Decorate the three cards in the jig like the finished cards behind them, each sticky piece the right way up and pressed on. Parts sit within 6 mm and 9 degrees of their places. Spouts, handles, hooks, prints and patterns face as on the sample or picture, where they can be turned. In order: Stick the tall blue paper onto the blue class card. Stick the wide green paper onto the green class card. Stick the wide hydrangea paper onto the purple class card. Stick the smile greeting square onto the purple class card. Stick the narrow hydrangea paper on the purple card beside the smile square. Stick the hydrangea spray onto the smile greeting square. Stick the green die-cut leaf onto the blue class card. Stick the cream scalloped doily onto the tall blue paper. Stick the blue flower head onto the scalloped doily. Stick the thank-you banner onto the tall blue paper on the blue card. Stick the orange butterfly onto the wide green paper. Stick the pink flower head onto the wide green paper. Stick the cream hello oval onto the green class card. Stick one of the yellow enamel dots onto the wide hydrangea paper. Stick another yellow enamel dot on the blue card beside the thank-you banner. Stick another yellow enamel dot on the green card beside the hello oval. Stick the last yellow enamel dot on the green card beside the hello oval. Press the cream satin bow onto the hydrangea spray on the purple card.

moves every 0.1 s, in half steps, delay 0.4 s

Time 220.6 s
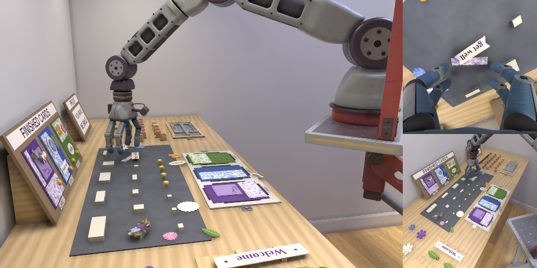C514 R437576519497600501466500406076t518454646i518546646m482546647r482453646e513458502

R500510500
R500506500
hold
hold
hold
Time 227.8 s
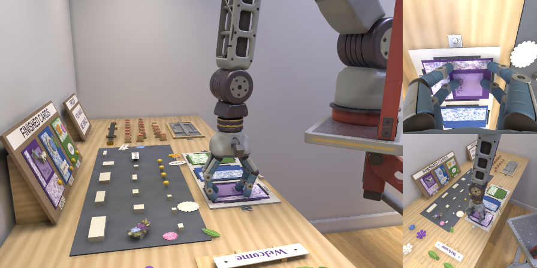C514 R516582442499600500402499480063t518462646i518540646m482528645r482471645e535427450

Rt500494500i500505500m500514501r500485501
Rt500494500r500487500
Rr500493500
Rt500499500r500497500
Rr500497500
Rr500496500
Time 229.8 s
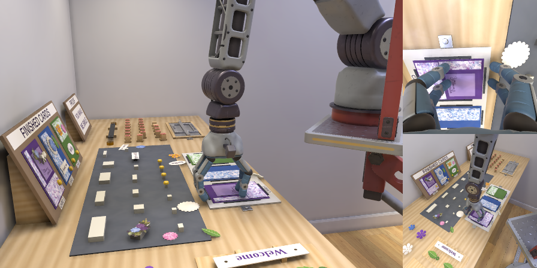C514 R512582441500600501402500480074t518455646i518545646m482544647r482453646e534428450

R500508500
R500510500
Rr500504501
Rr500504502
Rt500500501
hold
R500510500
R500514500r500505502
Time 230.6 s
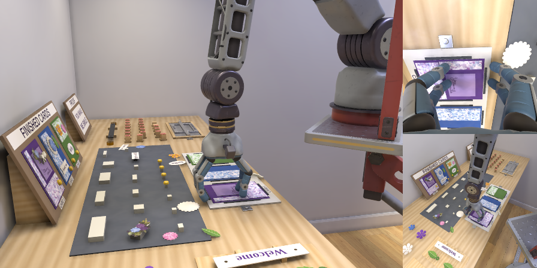C514 R512582441501600501402501480074t518455646i518545646m482544647r482454646e534429450

R500516500
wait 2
R500510500t500503500i500496500m500496500r500505501
R500504500t500506499i500493500m500493500r500507500
R498492499t500510500i500490500m500490500r500510500
R495480497499498506500t500511500i500489500m500499500r500512500
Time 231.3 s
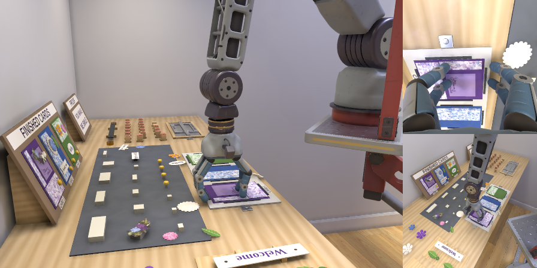C514 R512582441502600501402502480073t518455647i518545646m482544647r482454646e534429450

R491472492498484503500t500511500i500502500m500503500r500511500
R484472484499466502500t500511500r500511500
R472474472500446500500t500511500r500511500
R465478464500428500500t500505500r500512500
R455482458498418499500t500505500r500505500
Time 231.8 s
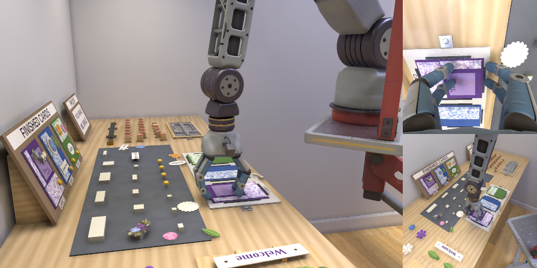C514 R511580441500600501402500480054t518465647i518535647m482537647r482463646e535427450

R451484453498414499500r500505500
R446488449500412500500t500504499i500494500m500494500r500504499
R446490449499410502500t500501500i500499500m500499500r500501500
R446494449497410501500i500496500m500496500r500501500
R446494449498412499500i500494500m500494500
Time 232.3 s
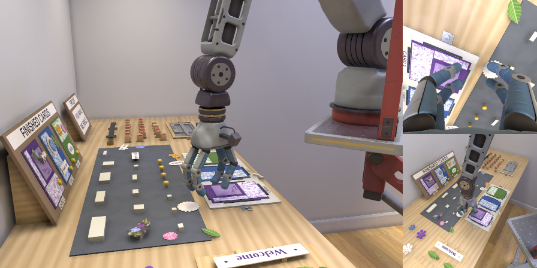C514 R504574434500600500423500436046t518478647i518540646m482541647r482478647e538425448

R446498449500412500500i500491500m500491500
R446498449499410502500i500489500m500489500
R448502450498410503500i500489500m500489500
R448502450495412504500t500501500i500499500m500498500r500501500
R452506452495412504500t500505498i500495498m500494498r500508498
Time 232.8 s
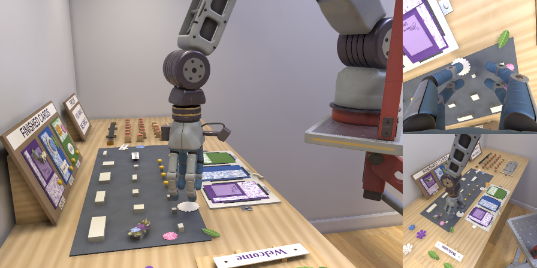C514 R491572421500600500491500400039t518481647i518536647m482536647r482481646e536429443

R454508455495412504500t500499500i500498500m500498500r500499500
R462510462495418504500i500496500m500496500
R468510471493428505500t500497501i500497501m500497501r500496501
R479510481494444503500t500502500i500498500m500498500r500502500
R487510490494460503500t500506498i500493498m500493498r500509498
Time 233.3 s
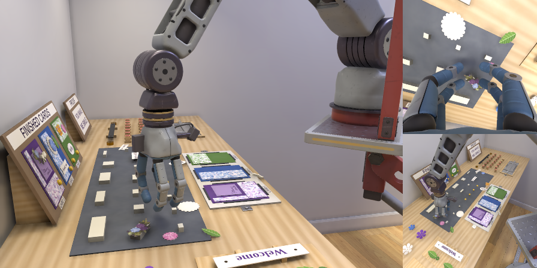C514 R478572408498600498564499423027t518482646i518525646m482525646r482483646e532437438

R493506496496478502500t500499500i500499500m500499500r500499500
hold
hold
hold
hold
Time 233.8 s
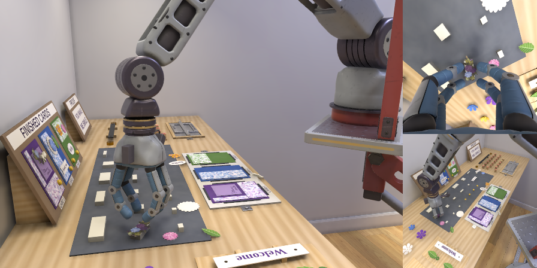C514 R471574401498600493594499467023t518482646i518521646m482521646r482482646e529443436

R501510498500498500500
R500520496500496500500
R500522496
R499518497
R501512498
R500510500
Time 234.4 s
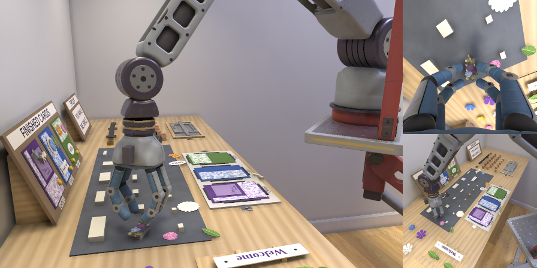C514 R470575401497600491596500473023t518480646i518520646m482520646r482481646e528444436

hold
hold
hold
R500502500
hold
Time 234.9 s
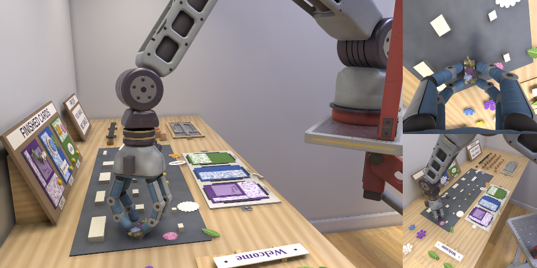C514 R470579400498600491597500475023t518480647i518520646m482520646r482481646e527447435

hold
R500496500
R500492500
R500484500
R500480500
R500478500
R500484500
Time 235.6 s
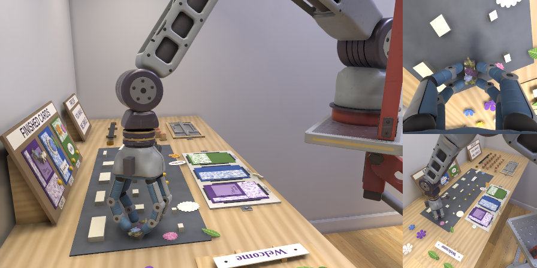C514 R470579400498600491597500475023t518480647i518520646m482520646r482481646e527447435

R500492500
hold
hold
hold
hold
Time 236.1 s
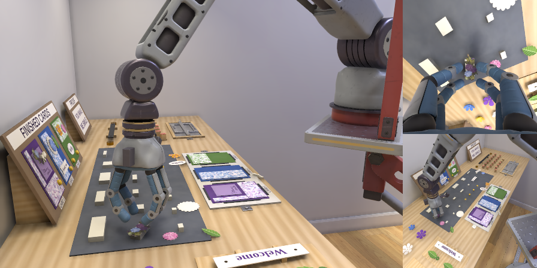C514 R470575400497600491597500475023t518480647i518520646m482520646r482481646e529444436

hold
R501498503
hold
hold
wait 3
R501510498
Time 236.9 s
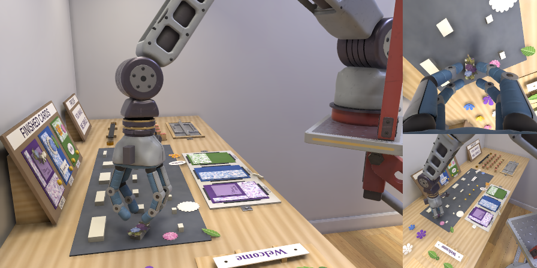C514 R470574401498600491597500475023t518480647i518520646m482520646r482481646e529443436

R499520497
R499522497
R500518500500502500500
R500512500
R500510500
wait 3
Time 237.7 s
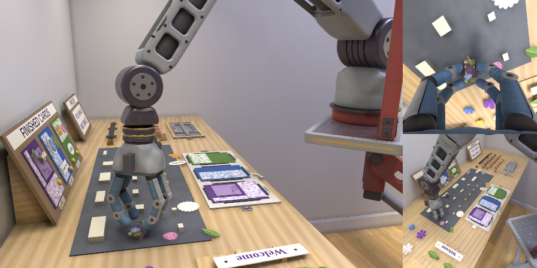C514 R470578400498600491597500474023t518480647i518520646m482520646r482481646e527446436

Rt500502500i500499500m500499500r500501500
R500502500t500505500i500496500m500495500r500504500
hold
Rt500505500i500496500m500495500r500504500
Rt500499500i500495500m500495500r500504500
Rt500499500m500495500r500504500
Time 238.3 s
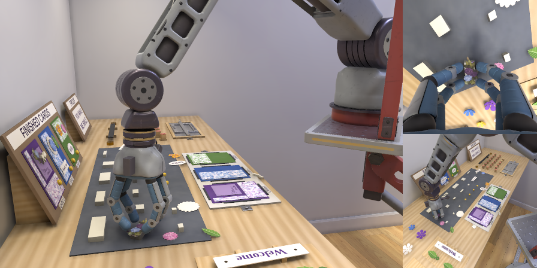C514 R470579400498600491596500474022t518481647i518519646m482519646r482481646e527447435

Ri500495500m500495500r500504500
Ri500494500m500497500r500504500
Rt500505499i500494498m500496498r500504499
Rt500506498i500492497m500495498r500505498
Rt500506498i500492497m500495498
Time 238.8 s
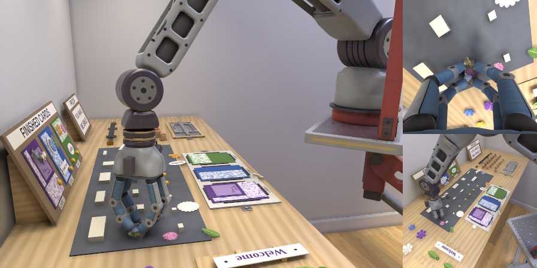C514 R470579400498600491596500474016t518484647i518515647m482512647r482487646e527447435

Ri500492497
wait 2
R498500499
R498498499
R498494499
R500488500
R502482504503500499500
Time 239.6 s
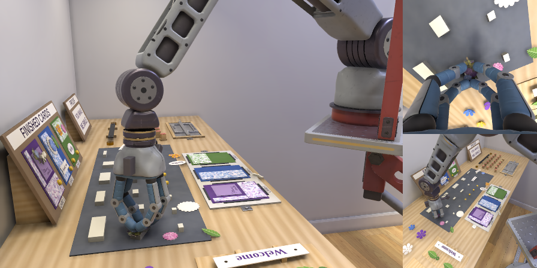C514 R470579400498600491596500474010t518488646i518514647m482506645r482492645e527447435

R507478511508500498500
R522480526508498498500
R538484542508500498500
R550488561508500498500
R561492571508500498500
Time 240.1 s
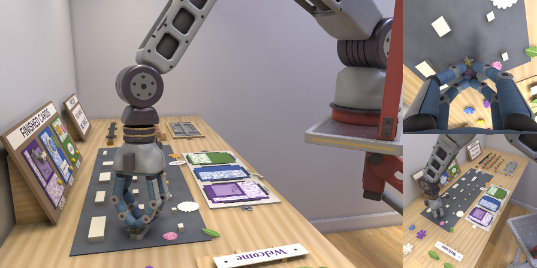C514 R470577401498600492596500474010t518487646i518512646m482506645r482492645e528445436

R569494585
R577498595
R580500598503500499500
R582504595
R577508590504500498500
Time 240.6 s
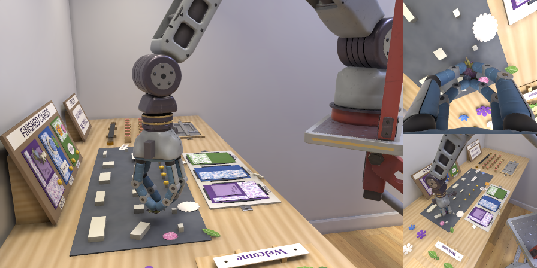C514 R480573413500600499597500474010t518487646i518512646m482506645r482492645e532436440

R572512585
R559514570
R548518557503502499500
R531520538
R518520522504500498500
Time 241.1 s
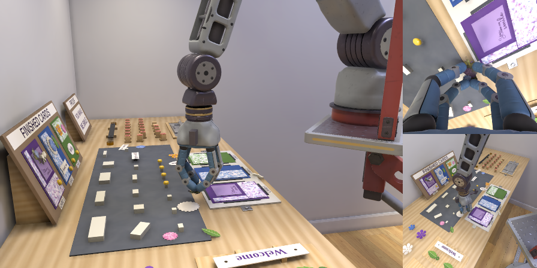C514 R500574437500600501597500474010t518487646i518512646m482506645r482492645e536426450

R507512508
hold
hold
R500500500
hold
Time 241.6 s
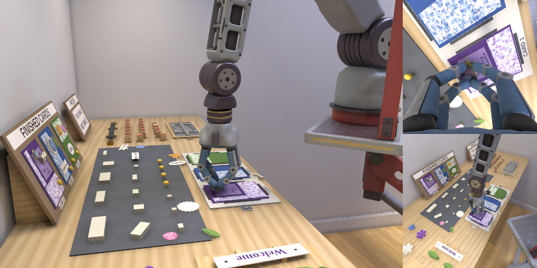C514 R511579450501600503596500473010t518487646i518512646m482506645r482492645e535425456

hold
R503504499
R505510499
R504514500
R502514501
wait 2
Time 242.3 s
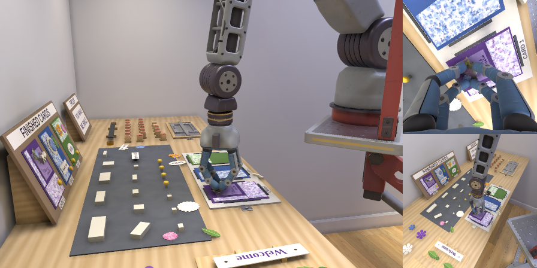C514 R512580450501600503596500474010t518487646i518512646m482506645r482492645e534426455

R500506500
R500508500
hold
hold
Rt500498500i500501500m500499500r500501500
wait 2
Rt500498500i500501500
Rt500498500
Rt500498500
hold
Rt500497500i500501500
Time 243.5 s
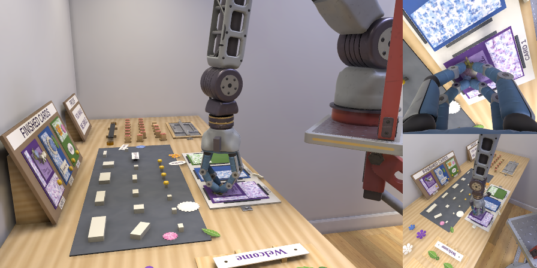C514 R512581450501600503596500474011t518485645i518513646m482506644r482492644e533428455

hold
Rt500497500
Rt500496500i500501500
hold
Rt500495500i500509500
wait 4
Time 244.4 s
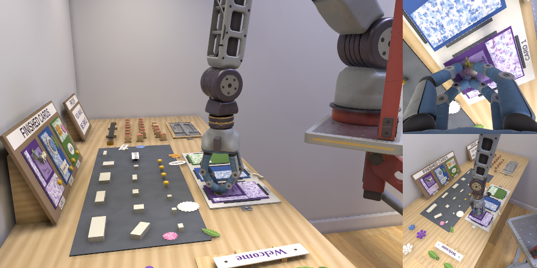C514 R512581450501600503596500474018t518479646i518513646m482506644r482492644e533428455

R500502500
R500496500
R500490500t500500501i500500501
R500486500t500499501
hold
hold
